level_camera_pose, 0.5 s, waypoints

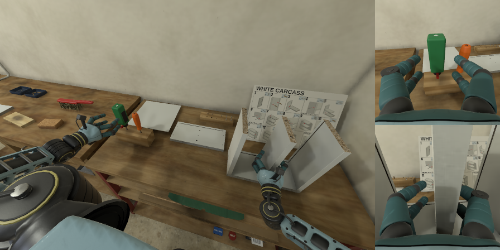R 338 503 343, 33 0 94, 94 0 -33, 40, tips 18 -28 131, 19 29 131, -19 28 131, -19 -28 131. L -356 432 491, 37 18 91, 92 2 -38, 62, tips 19 39 131, 19 -40 131, -19 -39 131, -19 39 131. Base. Head 34 43. Camera 615, 0 68 73, 100 0 0
R585626336533500594594500467040t500500500i500500500m500500500r500500500 L411608373537518591592502462062t500500500i500500500m500500500r500500500 B500500500 E500500

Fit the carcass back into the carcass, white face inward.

R582626329532500595595500468040t500500499 L415604372540519590591480464035t500484500i500515500m500515500r500485500
